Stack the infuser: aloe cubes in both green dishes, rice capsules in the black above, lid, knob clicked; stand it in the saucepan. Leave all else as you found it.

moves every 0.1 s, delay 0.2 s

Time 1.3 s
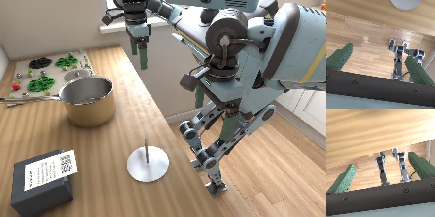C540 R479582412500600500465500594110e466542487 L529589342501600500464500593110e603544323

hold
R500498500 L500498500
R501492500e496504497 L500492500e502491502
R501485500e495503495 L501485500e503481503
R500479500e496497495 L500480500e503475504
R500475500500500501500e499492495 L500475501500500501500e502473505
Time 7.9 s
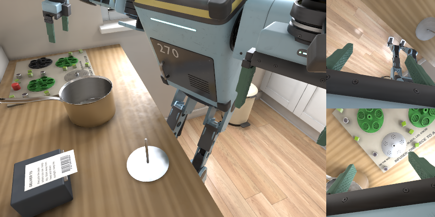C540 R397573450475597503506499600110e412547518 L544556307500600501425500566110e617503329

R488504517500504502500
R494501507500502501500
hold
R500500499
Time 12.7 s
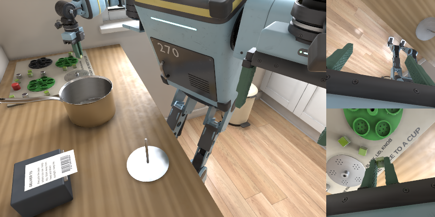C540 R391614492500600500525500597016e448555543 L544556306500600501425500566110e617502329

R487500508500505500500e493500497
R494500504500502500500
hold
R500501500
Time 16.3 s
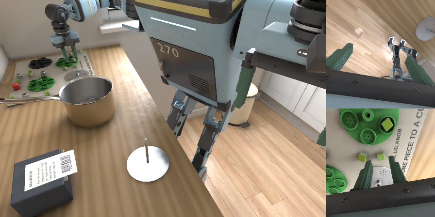C540 R386615482500600500573500568031e438555538 L544556307500600501425500566110e617502329

R500515500
R500510500499500500497e500502500
Re501504500 Le500502499
R500501500500500500497
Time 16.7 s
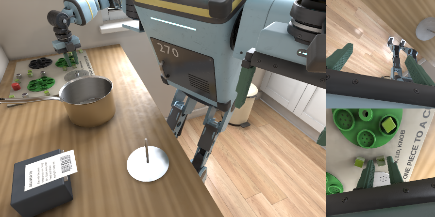C540 R386622482500600500573500569027e437554538 L544556307500600501425500566110e617502329

hold
R500499500500500500497
hold
R500500500500500500497
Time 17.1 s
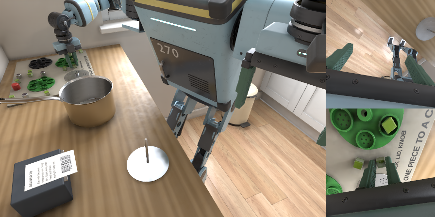C540 R386623482500600500573500569021e437555538 L544556307500600501425500566110e617503329

hold
hold
R500495500
R499489501500499500500
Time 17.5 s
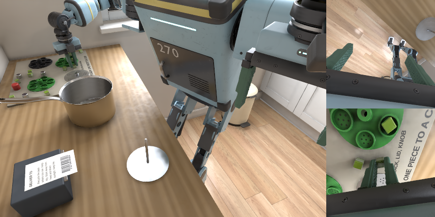C540 R386623482500600500573500569016e437555538 L544556307500600501425500566110e617503329

R494482503500494500500
R488478506500489500500
R480485510500486500500e495501497
R475495513500485500500
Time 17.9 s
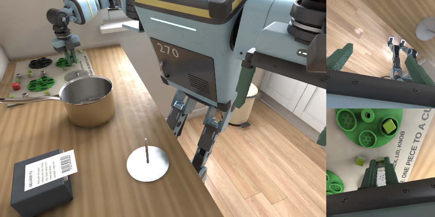C540 R385618483500600500570500571016e438555538 L544556307500600501425500566110e617503329

R479500511500489500500
R486501507500493500500
R493501504
hold
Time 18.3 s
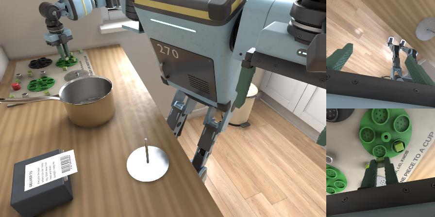C540 R376615487500600499555500584016e435555536 L544555307500600501425500566110e617503329

hold
R501503500
R500507500
R500513500
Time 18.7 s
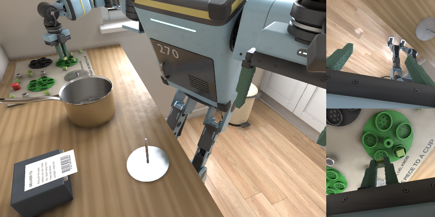C540 R374615488500600500552500585016e434554536 L544556307500600501425500566110e617503329

R500516500
R500513500
R500509500500500500509
R500505500
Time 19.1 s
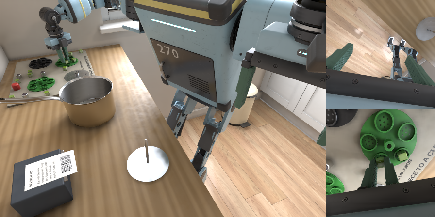C540 R374620488500600500552500585016e434554536 L544556307500600501425500566110e617503329

hold
hold
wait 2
R500494500e503504502
R500488500500499500500
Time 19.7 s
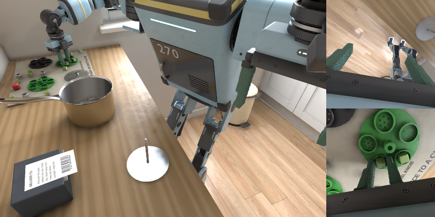C540 R374622488500600500552500585025e433554536 L544556307500600501425500566110e617503329

R501486498500492500500
R501487496500485500500
R501489492500482500500
R502492489500481500509
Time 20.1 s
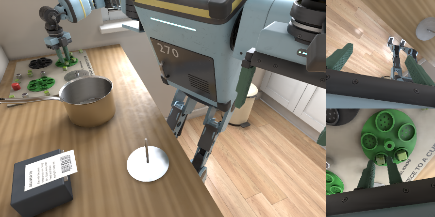C540 R374618488500600500548500588025e434554536 L544556307500600501425500566110e617503329

R502496487500481500500
R502499486500482500500e492502495
R502500485500482500500
R503500486500482500500
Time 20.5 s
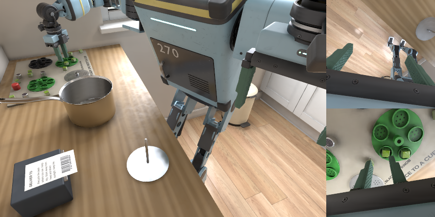C540 R375615484500600500521500598034e432553535 L544556307500600501425500566110e617503329

R503501487500483500500
R502501489500486500500
R501501494500492500500
R501500498
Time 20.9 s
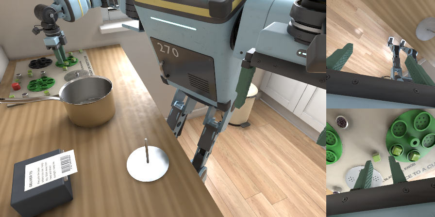C540 R376615478500600500494500600034e429553533 L544556306500600501425500566110e617502329

hold
hold
R500504500500500500497
R500508500500500500496
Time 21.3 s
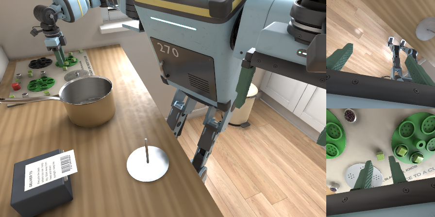C540 R376615476500600500487500599034e428553532 L544556307500600501425500566110e617502329

R500514500
R500518500500500500497e497504498
R500515500
R500510500500500500497
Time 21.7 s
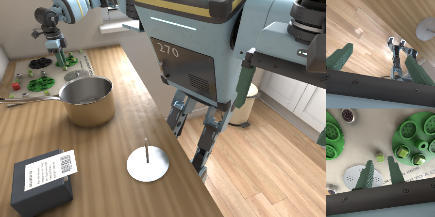C540 R376618476500600500487500599030e428552532 L544556307500600501425500566110e617502329

R500505500
R500501500500500500497
R500500500
R500500500500500500497
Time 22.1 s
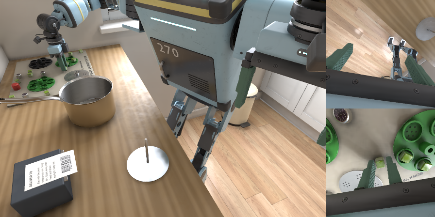C540 R376623476500600500487500599024e427553532 L544556307500600501425500566110e617503329

hold
R500500500500500500497
hold
hold
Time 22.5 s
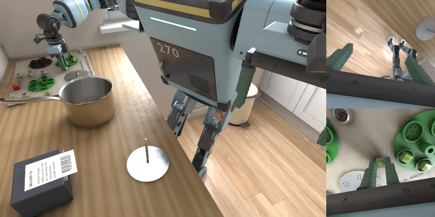C540 R376623476500600500487500599018e427553532 L544556307500600501425500566110e617502329

R500493500
R499486502
R491480509500501500500
R483479519500502500500
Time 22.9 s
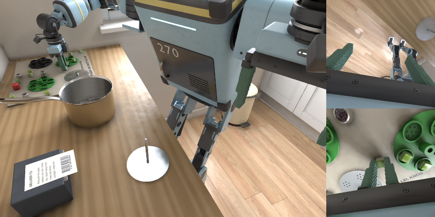C540 R376622476500600500487500599016e427553532 L544556307500600501425500566110e617502329

R476488527500503500500
R473497530500503500500e498503499
R478501523500502500500
R487501515
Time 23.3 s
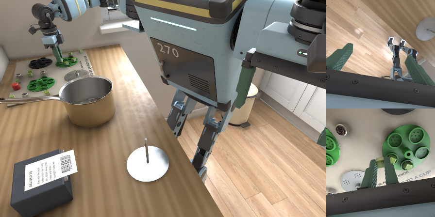C540 R370615484500600500490500599016e429553533 L544556306500600501425500566110e617502329

R494500507
hold
hold
hold
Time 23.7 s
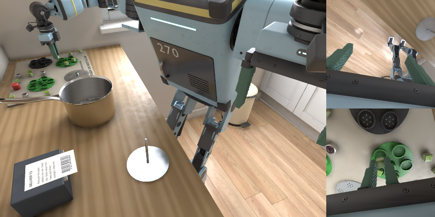C540 R363615491500600500492500600016e428553532 L544556307500600501425500566110e617503329

R500504500
R500508500
R500513500
R500516500
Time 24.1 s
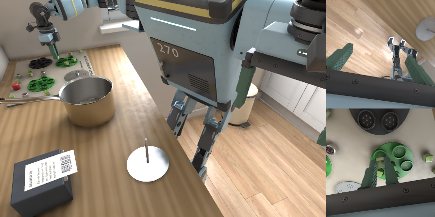C540 R363616491500600500492500600016e428553532 L544556307500600501425500566110e617503329

R500514500
R500509500500500500509
R500504500
hold
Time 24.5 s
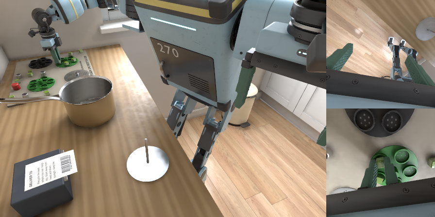C540 R363622491500600500492500600016e427553531 L544556307500600501425500566110e617503329

hold
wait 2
R500495500
R500488502500501501500
R501482511500501505500
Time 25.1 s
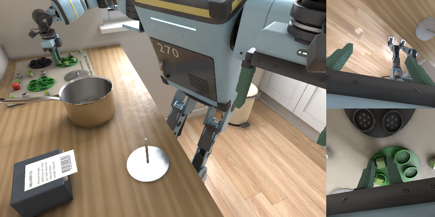C540 R363622491500600500492500600025e427553531 L544556307500600501425500566110e617503329

R503480523500502509500e528506518
R505487536499502512500e539509522
R507495544499502514509e545508522
R507500545500502513500e546509519
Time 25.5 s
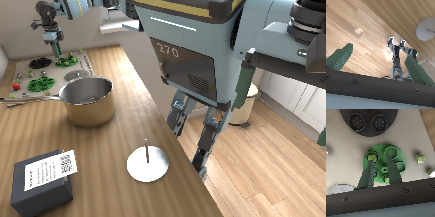C540 R364615498490599500494500600025e433554536 L544556306500600501425500566110e617502329

R506499539499502511500
R504500528499502508500
R502500517500501505500
R501500507
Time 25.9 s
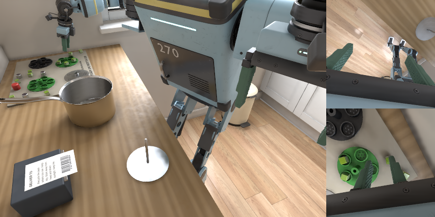C540 R367614516472596499497500600034e452557544 L544555307500600501425500566110e617503329

hold
hold
R500504500500501500497
R500509500500501500496
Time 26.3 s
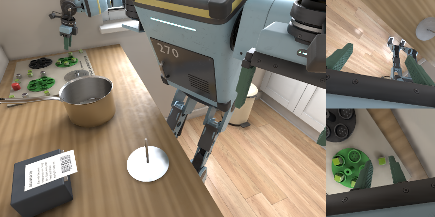C540 R367614519469595499497500600034e457558545 L544556307500600501425500566110e617503329

R500514501500502500500e499506499
R500517501500503500497
R500515501
R500510500500501500497
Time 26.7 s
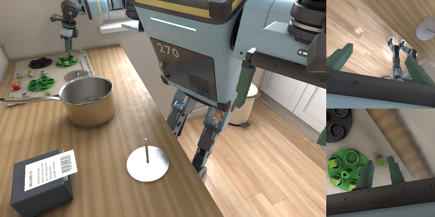C540 R367618519469595500499500600030e456559545 L544556307500600501425500566110e617503329

R500505500
R500501500500500500497
hold
R500500500500500500497
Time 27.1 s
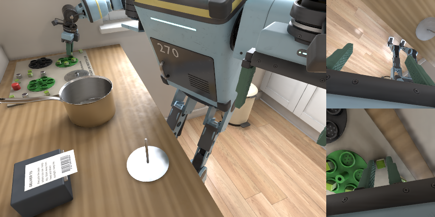C540 R367623519469595500502500600021e456560544 L544556307500600501425500566110e617503329

hold
R500500500500500500497
hold
hold
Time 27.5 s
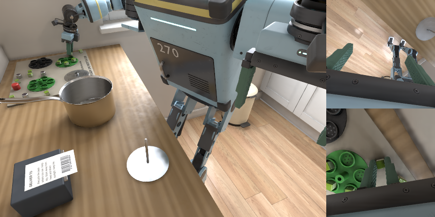C540 R367623519469595500502500600016e456560544 L544556307500600501425500566110e617503329

R500494499
R500487498
R496481490e495498499
R492478480e488498497
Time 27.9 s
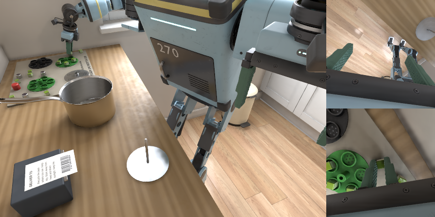C540 R367621519469595500501500600016e456559544 L544556307500600501425500566110e617503329

R488486469e479498494
R487497465e475498492
R489501472
R494501483
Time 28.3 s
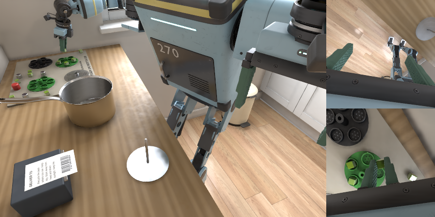C540 R363614509469595500501500600016e450558543 L544556307500600501425500566110e617503329

R498500493500500501500
R500500498
hold
hold
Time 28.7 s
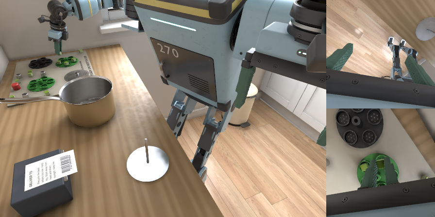C540 R361614502469595501502500600016e444557541 L544556307500600501425500566110e617503329

R500504500
R500508500
R500513500
R500516500
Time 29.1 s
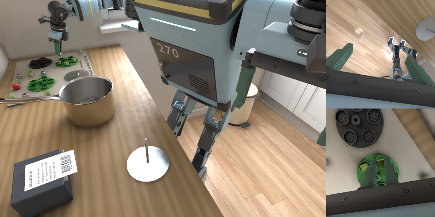C540 R361615502469595501501500600016e444557541 L544556306500600501425500566110e617503329

R500513500e499505499
R501509500500500500509e499504499
R501505500
hold
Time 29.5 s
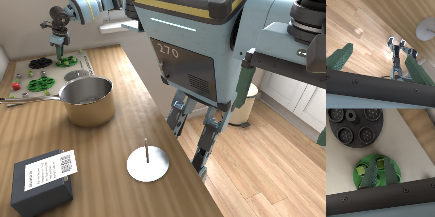C540 R361621502469595501502500600016e444558540 L544556307500600501425500566110e617503329

hold
hold
hold
R500493500500501500500
R501485502500503499500
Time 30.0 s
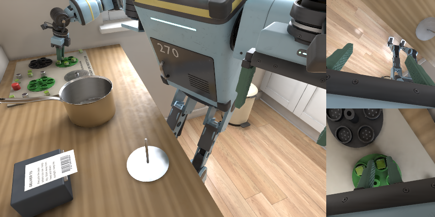C540 R361622502469595501502500600025e444558541 L544556307500600501425500566110e617503329

R505481508499509498500
R511482516499515498509e510500504
R516489523499518498500e515504505
R518497526499519497500e518504506
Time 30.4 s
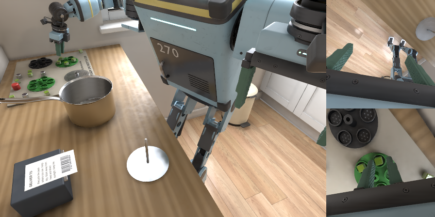C540 R363615504471596503511501599025e445557541 L544556306500600501425500566110e617503329

R519501528499519497500e519502506
R519500528499519497500e517500505
R519501528499519497500e518500505
R519501526499518497500e516500504
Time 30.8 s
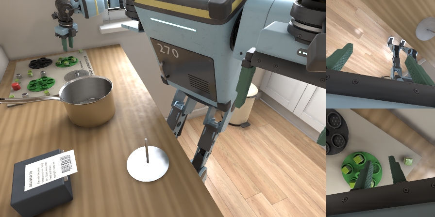C540 R370614514475597508536501593034e452558544 L544556307500600501425500566110e617503329

R516501521500515498500e513500503
R511501515500511498500e509500502
R505501508500506499500e505501501
R501500503
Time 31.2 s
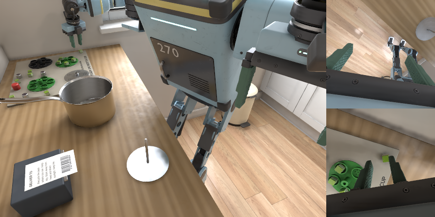C540 R378614526483598513561500579034e460558545 L544556307500600501425500566110e617502329

hold
hold
R500504500500500500497
R500508500500500500496
R500514500
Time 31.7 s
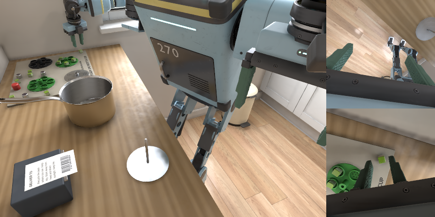C540 R379614528484598513563500577034e461559546 L544556307500600501425500566110e617503329

R500518500500500500497
R500515500
R500509500500500500497e499505499
R500505500
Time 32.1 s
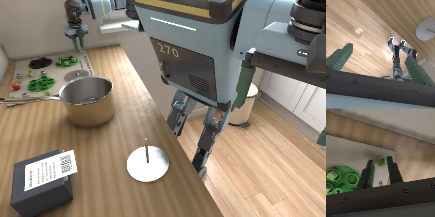C540 R379620528484598513564500577027e460559545 L544556307500600501425500566110e617503329

R500502500500500500497
R500500500
R500499500500500500497
hold
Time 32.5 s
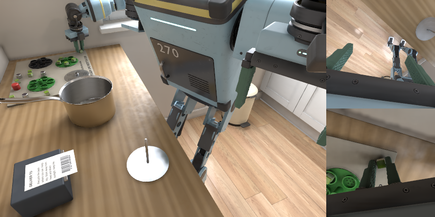C540 R379623528484598513564500577021e460560545 L544556307500600501425500566110e617503329

R500500500500500500497
hold
hold
R500493500
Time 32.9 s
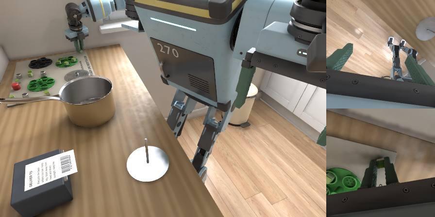C540 R379623528484598513564500577016e460560545 L544556307500600501425500566110e617503329

R499486498
R495481486e493498499
R491480472e482498496
R487488462e472496493
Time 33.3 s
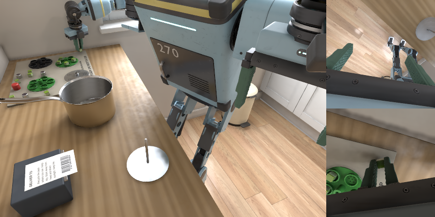C540 R379620528484598513564500577016e460559545 L544556307500600501425500566110e617503329

R485497459e469498491
R488501468
R493501480
R498500491
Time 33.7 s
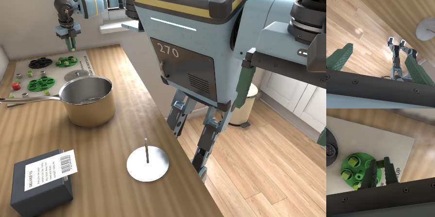C540 R374614513484598514564500577016e450558543 L544556306500600501425500566110e617503329

hold
R500500500
hold
R499501500
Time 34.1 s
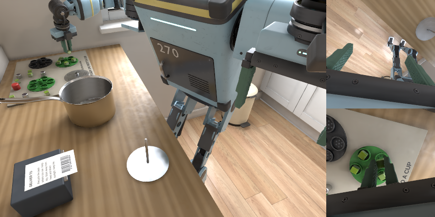C540 R372614507484598514564500577016e445558541 L544556307500600501425500566110e617503329

R499503500
R500507500
R500512501
R500516501
R500514500e499505499
